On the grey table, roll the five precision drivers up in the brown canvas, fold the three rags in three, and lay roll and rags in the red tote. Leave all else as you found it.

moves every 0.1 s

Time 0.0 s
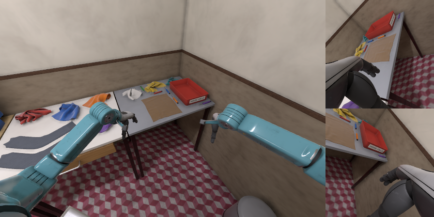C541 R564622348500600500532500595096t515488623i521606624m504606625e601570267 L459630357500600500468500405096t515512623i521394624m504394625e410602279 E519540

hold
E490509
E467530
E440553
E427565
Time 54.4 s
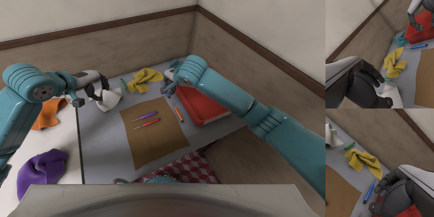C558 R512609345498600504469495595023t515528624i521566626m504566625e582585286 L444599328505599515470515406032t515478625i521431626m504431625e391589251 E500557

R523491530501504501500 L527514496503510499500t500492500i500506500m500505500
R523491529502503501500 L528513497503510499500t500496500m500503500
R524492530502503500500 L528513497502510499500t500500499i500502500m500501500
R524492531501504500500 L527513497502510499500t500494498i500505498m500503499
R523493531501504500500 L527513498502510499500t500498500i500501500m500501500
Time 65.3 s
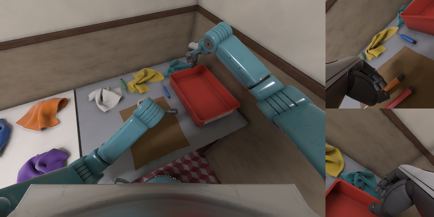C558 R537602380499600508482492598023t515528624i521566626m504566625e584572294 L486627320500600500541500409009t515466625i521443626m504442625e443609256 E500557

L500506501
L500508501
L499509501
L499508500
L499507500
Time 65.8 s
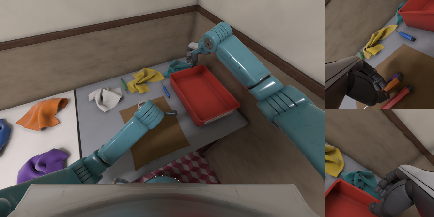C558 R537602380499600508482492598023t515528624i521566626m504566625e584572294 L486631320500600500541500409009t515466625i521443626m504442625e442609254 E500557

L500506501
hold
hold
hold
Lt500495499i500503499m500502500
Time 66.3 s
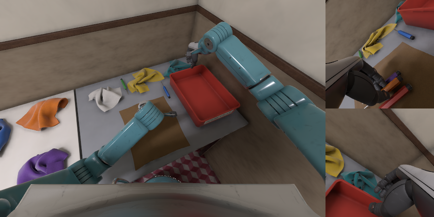C558 R537602380499600508482492598023t515528624i521566626m504566625e584572294 L486633320500600500541500409009t515466625i521443626m504442625e442609254 E500557

Lt500499500i500501500m500501500
Lt500501500i500499500m500499500
Lt500501500i500498500m500498500
Lt500503500i500496500m500496500
Lt500504500i500493500m500495500
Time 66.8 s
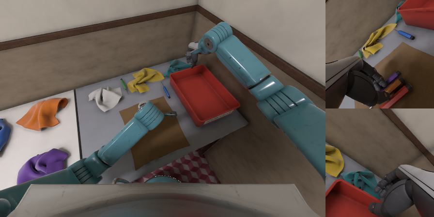C558 R537602380499600508482492598023t515528624i521566626m504566625e584572294 L486633320500600500541500409014t515468625i521440626m504440626e442609254 E500557

Lt500503499i500495499
Lt500501499
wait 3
Li500501500
hold
hold
L500492500t500501500i500499500m500499500
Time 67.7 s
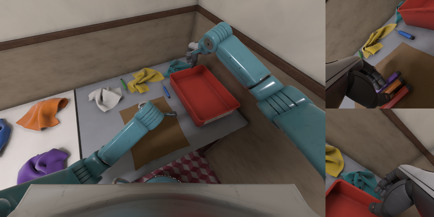C558 R537602380499600508482492598023t515528624i521566626m504566625e584572294 L486633320500600500541500409018t515470624i521437625m504437626e442609254 E500557

L500485501501502500500i500498500
L501484504502504501500
L501488505502506501500
L502491507502508501500
L503493509502510501500
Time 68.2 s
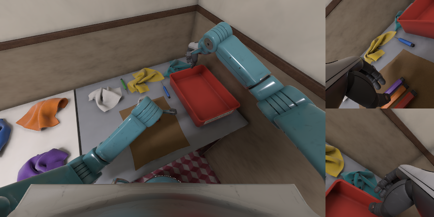C558 R537602380499600508482492598023t515528624i521566626m504566625e584572294 L486626322499600503533503406021t515471624i521435625m504436626e441608257 E500557

L504494510502512500500
L504495511502514500500
L505496512502515500500e487495510
L506497513502516500500
L506497514503517500500
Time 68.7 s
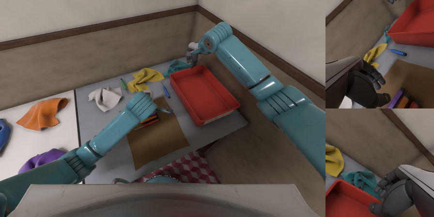C558 R537602380499600508482492598023t515528624i521566626m504566625e584572294 L488624328500600507511507401021t515471624i521435625m504436626e435606262 E500557

L506497515503517500500
L506497515502518499500
L507498515502518499500
L507498516502518499500
L507499516502518500500
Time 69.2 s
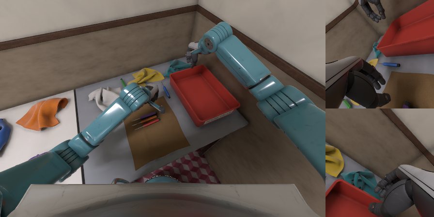C558 R537602380499600508482492598023t515528624i521566626m504566625e584572294 L492623337503599511475511404021t515471624i521435625m504436626e430602267 E500557

L506499516502518499500
L507499516502518499500
L507500515502517499500
L507500515501516499500
L506501515501515499500
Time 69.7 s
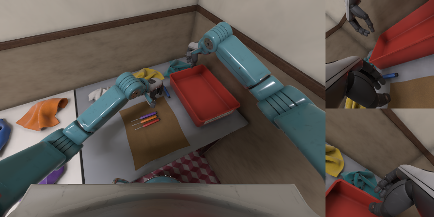C558 R537602380499600508482492598023t515528624i521566626m504566625e584572294 L496622345507599512446514417021t515471624i521435625m504436626e426596274 E500557

L506502515502515499500
L507503515502516498500
L507504515501516498500
L507505515501515498500
L507505516501515498500
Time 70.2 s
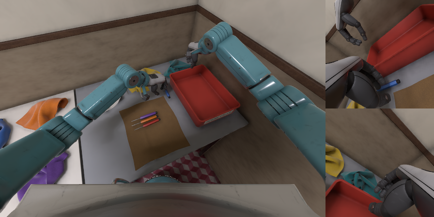C558 R537602380499600508482492598023t515528624i521566626m504566625e584572294 L500624353513598511425518436021t515471624i521435625m504436626e426590281 E500557

L507506516501516498500
L507506516502516498500
L507506515502514498500
L507506514501513498500
L506505511501511499500
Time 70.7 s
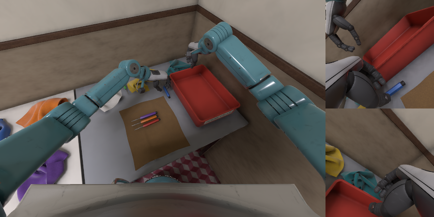C558 R537602380499600508482492598023t515528624i521566626m504566625e584572294 L504627362520598509412522458021t515471624i521435625m504436626e435583289 E500557

L504504508501508499500
hold
L500500501500501500500
L500500500
hold
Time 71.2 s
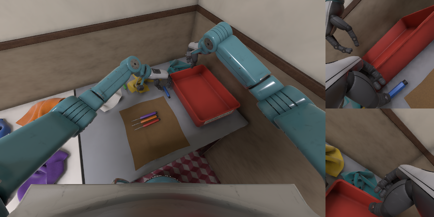C558 R537602380499600508482492598023t515528624i521566626m504566625e584572294 L505628364521597508409523465021t515471624i521435625m504436626e439581291 E500557

L500501500
L501502500
L502504501
L503505501
L504507501
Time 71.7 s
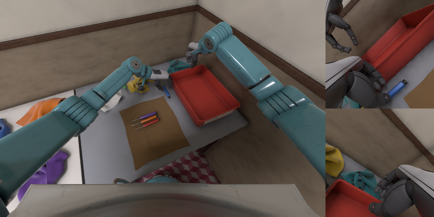C558 R537602380499600508482492598023t515528624i521566626m504566625e584572294 L506630364521597508409523465021t515471624i521435625m504436626e441580292 E500557

L504508501
L502509501
L501509501
L501509500
L501507500
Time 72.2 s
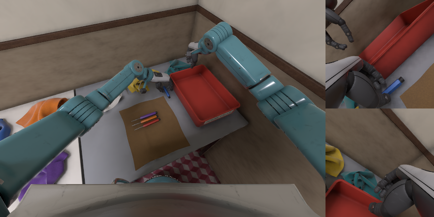C558 R537602380499600508482492598023t515528624i521566626m504566625e584572294 L507634364521597508409523465021t515471624i521435625m504436626e444580292 E500557

L500505500
L500503501500500502500m500499499
L500502501499500503500
L500501500498500504500m500499500
L500501499498500506500t500501500
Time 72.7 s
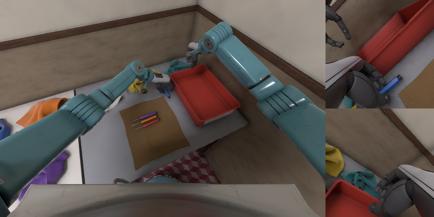C558 R537602380499600508482492598023t515528624i521566626m504566625e584572294 L507636364518598507408519465020t515470624i521435625m504435625e446579293 E500557

L500501499498500507500
L500501500497500507500
L500501500497500507500
L500501500498500507500
L500501500498500505500
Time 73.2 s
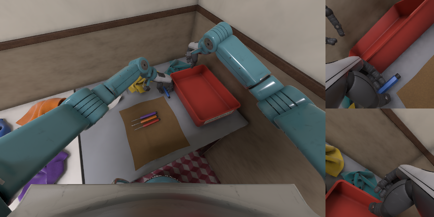C558 R537602380499600508482492598023t515528624i521566626m504566625e584572294 L506637364505600502407506464021t515471624i521435625m504435625e450575295 E500557

L499500500498500504500
L500500500e501494503
Le499496502
hold
hold
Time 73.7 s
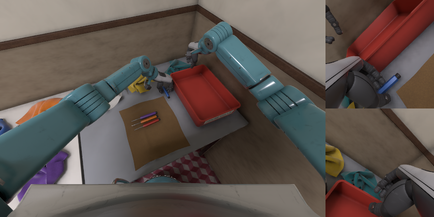C558 R537602380499600508482492598023t515528624i521566626m504566625e584572294 L506637364502600501407502464021t515471624i521435625m504435625e451573296 E500557

L500500500500500501500t500498500i500502500m500503500
L500500500500500502500t500496500i500504500m500505500
Lt500496500i500504500m500505500
Lt500496500i500505500m500505500
Lt500496500i500505500m500505500
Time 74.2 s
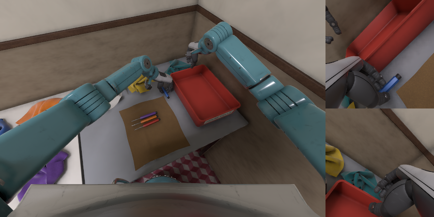C558 R537602380499600508482492598023t515528624i521566626m504566625e584572294 L506637364500600501407500464013t515468624i521439625m504440626e451572296 E500557

Lt500498500i500505500m500505500
Li500501499m500501499
Lt501493498i499503499m500501499
hold
Lt501492498i499504499m500503499
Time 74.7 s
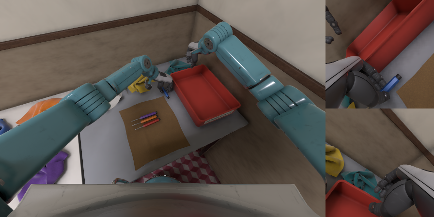C558 R537602380499600508482492598023t515528624i521566626m504566625e584572294 L506637364500600501407500464010t515467624i521441625m504442625e451572296 E500557

hold
hold
L500497500500500499500
L499494499
L498492498500500499500
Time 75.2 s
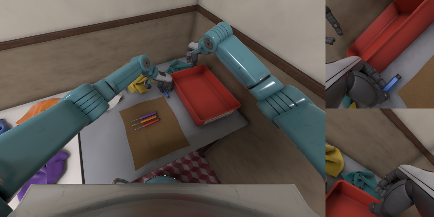C558 R537602380499600508482492598023t515528624i521566626m504566625e584572294 L506635364501600501407501464009t515466624i521441625m504442625e450573296 E500557

L498492498500500499500
L498492498501500498500
L498492498
L497494497500497499500e485502499
L497495494500494499500
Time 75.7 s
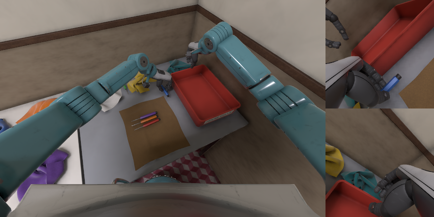C558 R537602380499600508482492598023t515528624i521566626m504566625e584572294 L505631363503600501407503462009t515466624i521441625m504442625e443575295 E500557

L496495491500491499500
L495495488500489499500
L494494487500486499500t499493498
L493494486500485499500
L493494485500485500500
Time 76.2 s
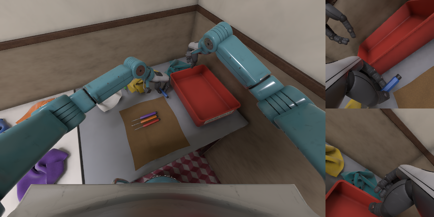C558 R537602380499600508482492598023t515528624i521566626m504566625e584572294 L502628357504600503418505443009t515466624i521441625m504442626e430580291 E500557

L493495485500484500500
L493496486500484499500
L493498486500484499500
L493499485499484500500
L493500485499484500500
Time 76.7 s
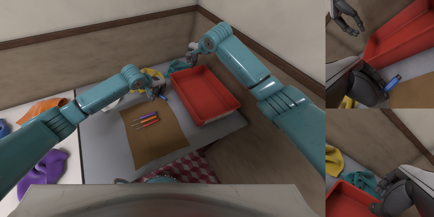C558 R537602380499600508482492598023t515528624i521566626m504566625e584572294 L499626350504600504436506424009t514466624i521441625m504442626e423585285 E500557

L493500486499484500500
L492500485499483500500
L492500485499483500500
L492501484499483501500e500508491
L492500485499482501500e501507492
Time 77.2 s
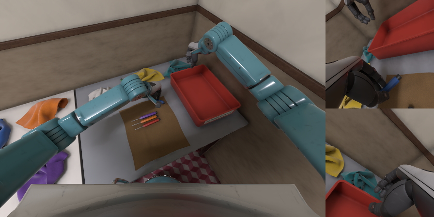C558 R537602380499600508482492598023t515528624i521566626m504566625e584572294 L494627341503600504465504406009t514466624i521441625m504442626e422591279 E500557

L491500485499482501500
L492501485499483500500
L492501485499483500500
L493500485498483501500
L493500486498483501500
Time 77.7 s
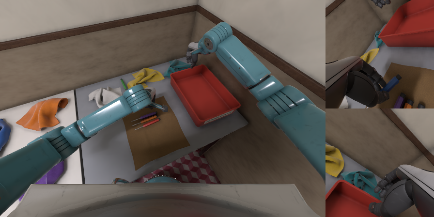C558 R537603380499600508482492598023t515528624i521566626m504566625e584572294 L489627333501600502497502400009t514466624i521441625m504442626e424596274 E500557

L494501487499484500500
L494501488499485500500
L494500489499486501500
L495501490499486501500
L496501490499487500500
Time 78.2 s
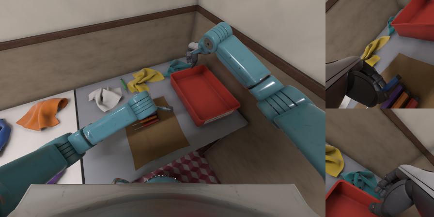C558 R537603380499600508482492598023t515528624i521566626m504566625e584572294 L486627326501600501524500403009t514466624i521441625m504442626e429599271 E500557

L497501492499489500500e506503498
L498505494500491501500e505502498
L499509496500492501500e505503497
L499513496500494500500
L499514498500496500500
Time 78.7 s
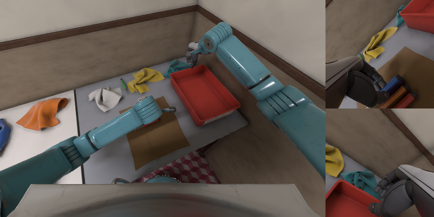C558 R537603380499600508482492598023t515528624i521566626m504566625e584572294 L485630323500600500539500408009t514466624i521441625m504442626e431601269 E500557

L499509499
hold
hold
hold
L500501500
Lt500495499i500503499m500502499
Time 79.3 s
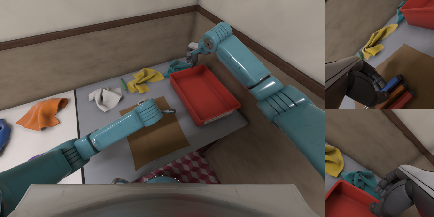C558 R537602380499600508482492598023t515528624i521566626m504566625e584572294 L485633323500600500542500409009t514466624i521441625m504442626e431602268 E500557

Lt500498500i500501500m500501500
Lt500501500i500499500m500499500
Lt500501500i500498500m500498500
Lt500502500i500498500m500498500
Lt500503500i500496500m500495500
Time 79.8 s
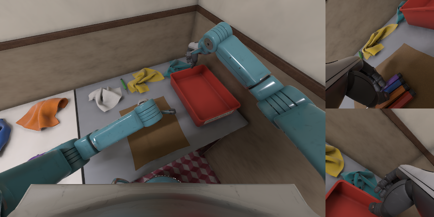C558 R537603380499600508482492598023t515528624i521566626m504566625e584572294 L485633323500600500542500409011t514467624i521440625m504441626e431602267 E500557

Lt501503500
hold
hold
hold
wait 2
L500493501500501500500
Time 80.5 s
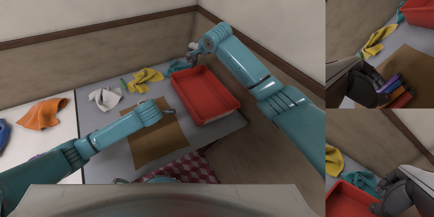C558 R537603380499600508482492598023t515528624i521566626m504566625e584572294 L485633323500600500541500409019t515470625i521437625m504436626e431602267 E500557

L499485502501502500500t500501500i500499500m500499500
L497481503501503501500
L495482504501504501500
L492484507502507501500
L490485509502510502500
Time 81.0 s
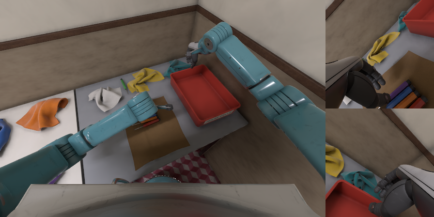C558 R537603380499600508482492598023t515528624i521566626m504566625e584572294 L482624325499600503533503406020t515471624i521436625m504435626e428600270 E500557

L488487511502512502500
L486488513501513502500
L484490515501515502500
L483491517501517503500e472484505
L483492518502518503500e471483504
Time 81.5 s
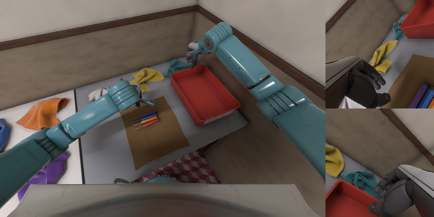C558 R537603380499600508482492598023t515528624i521566626m504566625e584572294 L474618333495600506506506400020t515471625i521436625m504435626e417594273 E500557

L482493518502518503500
L481494518501518503500
L482494520501519503500
L483496520501518502500
L483498520501518502500
